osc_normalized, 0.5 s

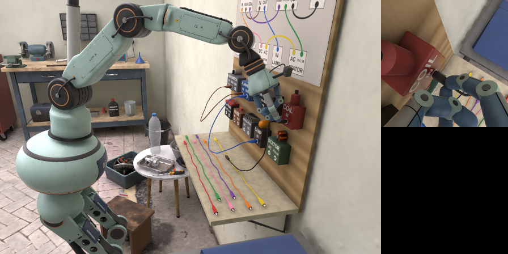R 663 -303 279, 44 -28 -85, -90 -20 -40, 16, tips 0 28 102, 7 6 144, -8 7 144. Base. Camera 329 -1035 547, 9 92 -37, 100 -9 1

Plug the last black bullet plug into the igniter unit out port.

[0.000, 0.000, 0.000, 0.000, 0.000, 0.000, 0.58, 0.000, -0.007, -0.012, 0.012, 0.001, 0.019, -0.012, 0.000, 0.019, 0.000, 0.000, 0.000]
